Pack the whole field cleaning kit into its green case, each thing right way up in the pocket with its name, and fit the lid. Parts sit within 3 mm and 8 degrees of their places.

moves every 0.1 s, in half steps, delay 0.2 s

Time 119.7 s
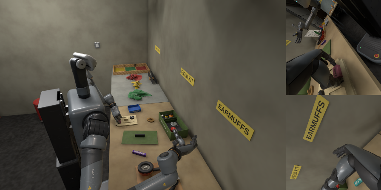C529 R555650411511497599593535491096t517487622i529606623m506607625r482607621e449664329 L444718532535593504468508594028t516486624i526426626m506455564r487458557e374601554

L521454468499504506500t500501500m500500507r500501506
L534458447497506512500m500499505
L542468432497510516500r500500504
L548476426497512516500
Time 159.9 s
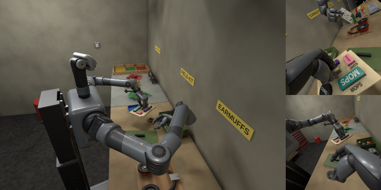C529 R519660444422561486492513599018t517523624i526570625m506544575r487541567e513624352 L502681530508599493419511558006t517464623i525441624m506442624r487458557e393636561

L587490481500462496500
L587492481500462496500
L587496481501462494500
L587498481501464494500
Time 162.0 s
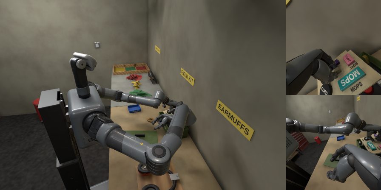C529 R519660444422561486492513599018t517523624i526570625m506544575r487541567e512624352 L564688517520598505405520477006t517465623i525441624m506442624r487458557e446659537

hold
L496502482
L491506465
L488508453
L490506451
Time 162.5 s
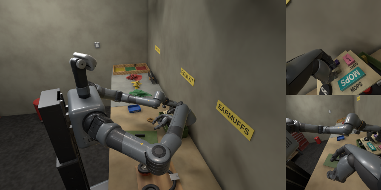C529 R519660444422561486492513599018t517523624i526570625m506544575r487541567e513624352 L563689515520598505405520477006t517465623i525441624m506442624r487458557e445659537

L493512466
L496514482
L498510494500502500500
hold
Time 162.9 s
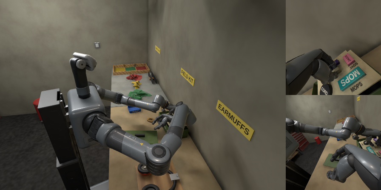C529 R519660444422561486492513599018t517523624i526570625m506544575r487541567e512624352 L561692507520598505405521477006t517465623i525441624m506442624r487458557e446662534

hold
hold
L498498500
L498504502
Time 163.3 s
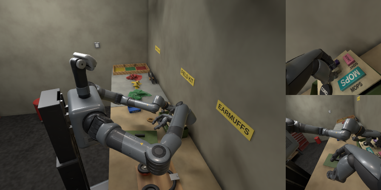C529 R519660444422561486492513599018t517523624i526570625m506544575r487541567e512624352 L561693506520598505405521478006t517465623i525441624m506442624r487458557e446663534

L498508502
L498510500
L500508500
L500508500
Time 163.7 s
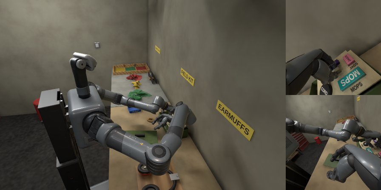C529 R519660444422561486492513599018t517523624i526570625m506544575r487541567e512624352 L561694507520598505405521478006t517465623i525441624m506442624r487458557e445663533

L498508500
L496510498
L496510498
L496508498
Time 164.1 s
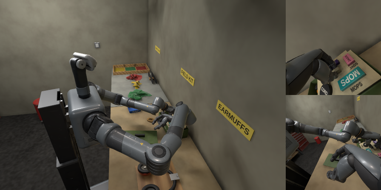C529 R519660444422561486492513599018t517523624i526570625m506544575r487541567e512624352 L561696507520598505405521478006t517465623i525441624m506442624r487458557e445664533

L496508498
L498510498
L498510498
L500508498498500504500
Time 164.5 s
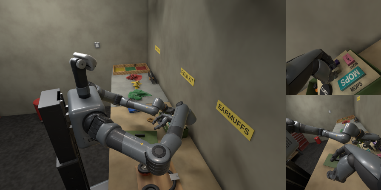C529 R519660444422561486492513599018t517523624i526570625m506544575r487541567e512624352 L561699506520598505405521478006t517464623i525441624m506441624r487458557e444665533

L502508498497500508500
L506508498497500510500
L506508496497500512500
L506508498497498514500e524482494
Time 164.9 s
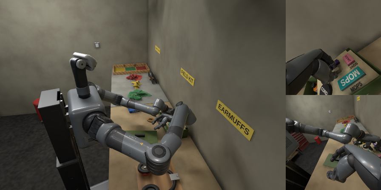C529 R519660444422561486492513599018t517523624i526570625m506544575r487541567e513624352 L561701506516599504404516478006t517464623i525441624m506441624r487458557e445665532

L506506498497500512500
L504506500497500510500
L504506500497500508500
L502508498
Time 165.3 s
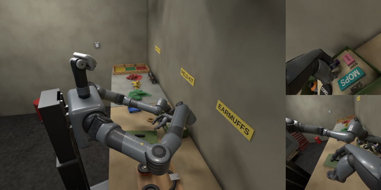C529 R519660444422561486492513599018t517523624i526570625m506544575r487541567e513624352 L562703506507600501403507477006t517464623i525441624m506441624r487458557e449662530

L502508498
L500508500
L500508500
L498510500
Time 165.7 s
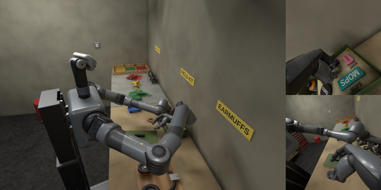C529 R519660444422561486492513599018t517523624i526570625m506544575r487541567e513624352 L563706506504600500403504477006t517464623i525441624m506441624r487458557e451661529

L498508500
L500504500
hold
hold
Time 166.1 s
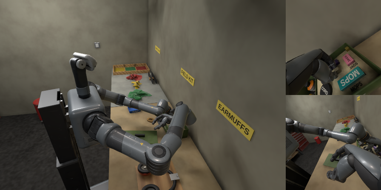C529 R519660444422561486492513599018t517523624i526570625m506544575r487541567e512624352 L563707506504600500403504477006t517464623i525441624m506441624r487458557e451662529

hold
L498504500t501489496i500506498m500505498
Lt500499500i500500501m500501500
Lt500501500i500499500m500499500
L500502500t500502500i500499500m500498500
L500500500t500502499i500498499
L500496500t500503500i500497500m500497500
L498486500i500497500
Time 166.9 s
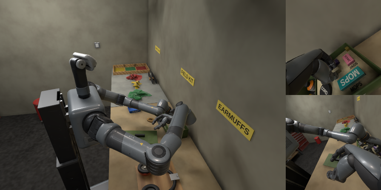C529 R519660444422561486492513599018t517523624i526570625m506544575r487541567e512624352 L563708506504600500403504477011t517466623i525439624m506439624r487458557e451662529

L498476500t500503500r500501503
L500472500t500502500m500498500r500501505
L500474500m500499500r500502506
L500484500t500501501r500501506
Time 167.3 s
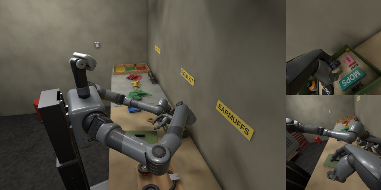C529 R519660444422561486492513599018t517523624i526570625m506544575r487541567e512624352 L562704506504600500403504477016t517469623i525436624m506437624r487458559e451661529

L500494502
Lr500500503
hold
hold
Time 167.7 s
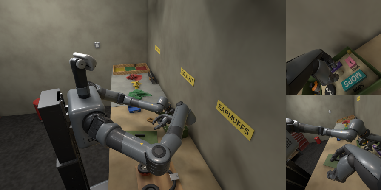C529 R519660444422561486492513599018t517523624i526570625m506544575r487541567e513624352 L562701506504600500403504477018t517471624i525436624m506436624r487460565e451660530

hold
hold
L500502500
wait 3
L488482497500508500500t500505500i501495500m500495500
L475466494498516500500t500510500i501490500m500490500
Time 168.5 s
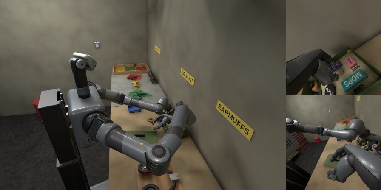C529 R519660444422561486492513599018t517523624i526570625m506544575r487541567e512624352 L563702506504600500403504477018t517471624i525436624m506436624r487460566e451660530

L459464489494530499500
L443470485490544499500
L430478482488552501500e446488555
L426484480490554503500
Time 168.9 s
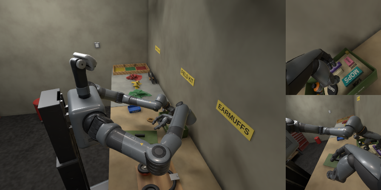C529 R519660444422561486492513599018t517523624i526570625m506544575r487541567e512624352 L556696504504600497400504494036t517479624i526427624m506427625r487460566e444660537

L424490478490554503500
L424494478488556505500
L424498478489556507500
L426500478489556507500
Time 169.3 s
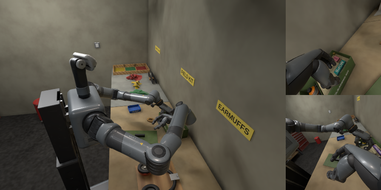C529 R519660444422561486492513599018t517523624i526570625m506544575r487541567e513624352 L540693500500599489406504533038t517481624i526426624m506426625r487460566e433657547

L426504478491556507500
L426508478491554509500
L426512478493554511500
L428516478493556511500
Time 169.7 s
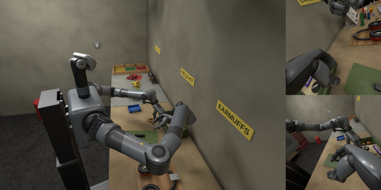C529 R519660444422561486492513599018t517523624i526570625m506544575r487541567e512624352 L526693496492599485423504564038t517481624i526426624m506426625r487460566e429655550

L428520478493556511500
L430526478495554510500
L434534479497554512500
L440540479497554512500
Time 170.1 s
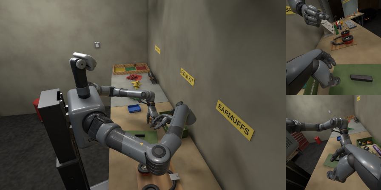C529 R519660444422561486492513599018t517523624i526570625m506544575r487541567e512624352 L507697490478597487459503591038t517481624i526426624m506426625r487460566e428656550

L452546482499546510500
L467550487501534508500
L481544494500520504500
L492534497500510502500
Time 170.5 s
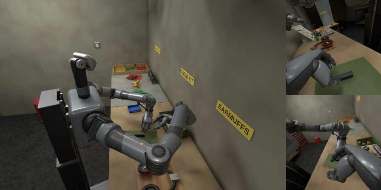C529 R519660444422561486492513599018t517523624i526570625m506544575r487541567e512624352 L495706487467594496494502600038t517481624i526426624m506426625r487460566e432658547

L496520500
L500508500
hold
L500500500
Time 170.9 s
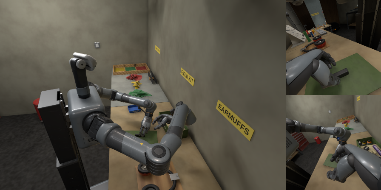C529 R519660444422561486492513599018t517523624i526570625m506544575r487541567e512624352 L493712486466594498501502600038t517481624i526426624m506426625r487460566e433660545

hold
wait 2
L496514502498500500500t500493500i500504500m500505500
L492528505
L490530503i500504500m500505500
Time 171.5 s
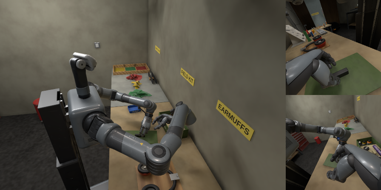C529 R519660444422561486492513599018t517523624i526570625m506544575r487541567e512624352 L493713486466594498501502600038t517480624i526426624m506426625r487460566e432660545

L492524501t500495500i500504500m500505500
Lt500496500i500504500m500505500
L498504500t500496500i500504500m500505500
Lt500495500i500504500m500505500
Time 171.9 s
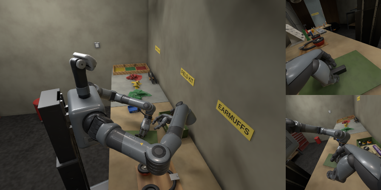C529 R519660444422561486492513599018t517523624i526570625m506544575r487541567e512624352 L492718487465594497501503600024t517473624i525431624m506433625r487460566e431662544

Lt500495500i500504500m500505500
Lt500495500i500504500m500505500
Lt500497500i500504500m500500499
Lt500500499i500504500m500500499
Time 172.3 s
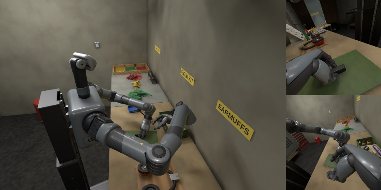C529 R519660444422561486492513599018t517523624i526570625m506544575r487541567e512624352 L492719487466594497501503600015t517468624i525436624m506437625r487460566e431662544

Lt501493498i500502499m500504498
Lt502484495i500505498m500509497r500500498
Lt503476492i499509497m500512496r500500497
L500496500t503475490i499510496m500512495
L500478500500498500500t503477491m500513495r500500497e499488510
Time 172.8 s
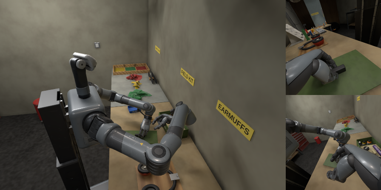C529 R519660444422561486492513599018t517523624i526570625m506544575r487541567e512624352 L492719487466594497501503600011t517466624i525438624m506438624r487460565e431662544

L502458500500494500500r500500497e495480516
L506438503500482500500i499511496
L515426511498468500500i499511497r500500497
L526422518498458500500
